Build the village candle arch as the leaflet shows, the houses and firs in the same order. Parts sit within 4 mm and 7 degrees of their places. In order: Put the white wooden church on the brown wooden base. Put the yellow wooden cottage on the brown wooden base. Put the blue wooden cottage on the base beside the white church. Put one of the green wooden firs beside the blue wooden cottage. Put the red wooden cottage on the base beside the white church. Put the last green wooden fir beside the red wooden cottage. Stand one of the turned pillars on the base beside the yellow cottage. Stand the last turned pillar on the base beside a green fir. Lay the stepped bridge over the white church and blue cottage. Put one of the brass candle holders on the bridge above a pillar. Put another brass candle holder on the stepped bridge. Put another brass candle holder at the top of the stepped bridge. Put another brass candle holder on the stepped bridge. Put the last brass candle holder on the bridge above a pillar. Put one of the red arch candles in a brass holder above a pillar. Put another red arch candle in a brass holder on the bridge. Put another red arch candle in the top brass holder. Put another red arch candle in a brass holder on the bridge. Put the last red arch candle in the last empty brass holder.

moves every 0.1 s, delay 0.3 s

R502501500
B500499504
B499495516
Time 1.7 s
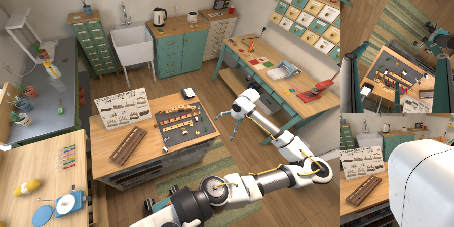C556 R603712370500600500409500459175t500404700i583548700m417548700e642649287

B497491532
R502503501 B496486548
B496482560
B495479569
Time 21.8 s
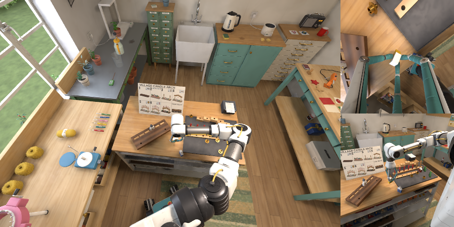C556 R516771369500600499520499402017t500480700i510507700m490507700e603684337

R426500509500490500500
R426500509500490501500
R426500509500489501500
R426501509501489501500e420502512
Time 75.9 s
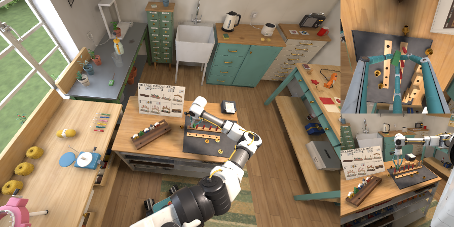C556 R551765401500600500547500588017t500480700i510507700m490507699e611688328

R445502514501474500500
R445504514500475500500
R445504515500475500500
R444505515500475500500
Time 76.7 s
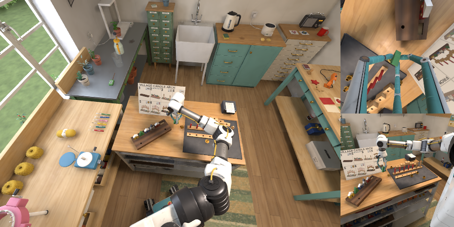C557 R515766410500600500494500600017t500480700i510507700m490507699e582697344

R452520512501476500500
R458524511501477501500
R471526507500482501500
R484523504500487501500
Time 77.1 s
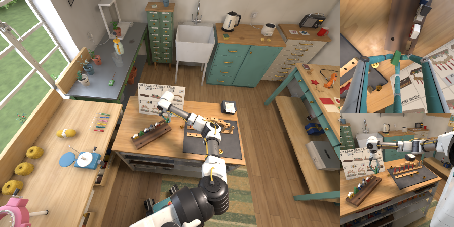C557 R498769415500600500466500594017t500480700i510507700m490507699e566697349

R494517501
R500509499501496500500
R501504499
hold
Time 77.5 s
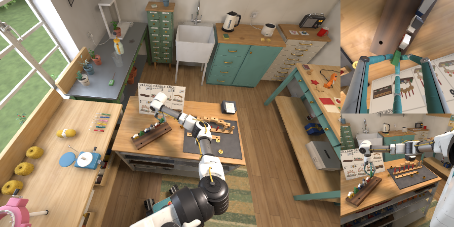C557 R487775418500600500448500585017t500480700i510507700m490507699e553698350

hold
hold
R502502499498501501500
R503504499496501501500
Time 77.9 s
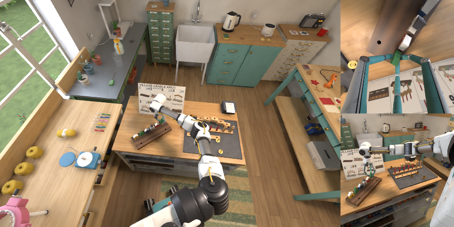C557 R486779418500600501443500582017t500480700i510507700m490507699e552699350

R503506500494501501500
R502506500495500501500
R501507499
R501507498
R502508498
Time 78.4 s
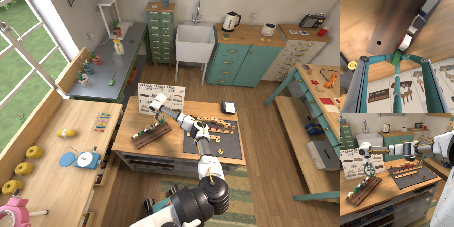C557 R486780418500600497444502583017t500480700i510507700m490507699e550698350

R502508498
R502507498
hold
hold
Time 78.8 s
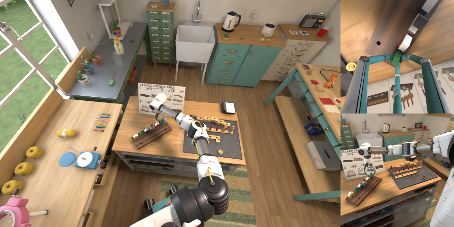C557 R486782418499600495444504583017t500480700i510507700m490507699e548698350

hold
Rt500500499i501500500m499500501
Rt500500499m499500500
Rt500500501
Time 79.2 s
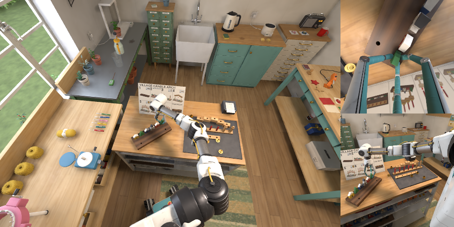C557 R486783418499600495444504583018t500479700i511507700m490507699e547699350

Rt500500501i501500500m499500499
R501494498t500499500i502501500m498501500
R501486498t500498499i503501500m497501500
R501472499t500496499i505502500m495502500
R502462499t500492500i511506500m489505501
R504460498500496499500t500495500i510505500e498480508
R506464497500492498500t500499500
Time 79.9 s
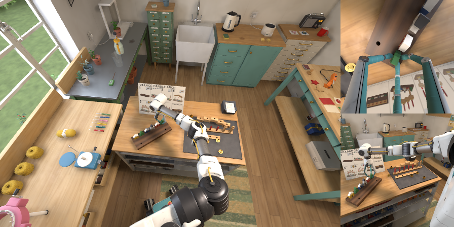C557 R486782418499600495444504583022t500477700i513508700m488508699e548699350

R510472496500488497500
R516480494499487495500m499501500
R520487493499486494500
R523493492499485493500
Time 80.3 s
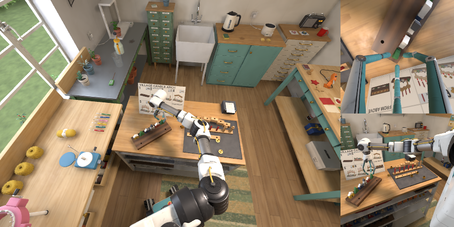C557 R487770418500600495441504581042t500471700i523514700m478513700e551694352

R524497492499485491500
R524500492499485490500
R524501492498485489500
R524503492497485489500
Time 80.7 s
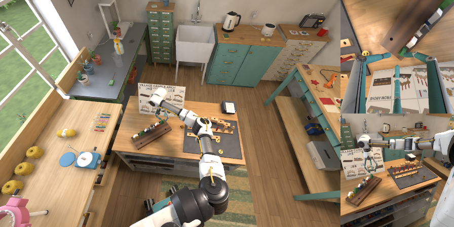C557 R491765417505600495432507573042t500472700i524514700m477514700e555691353

R524504492497486488500
R524505492497486487500
R523506492496486487500
R523508491495486486500
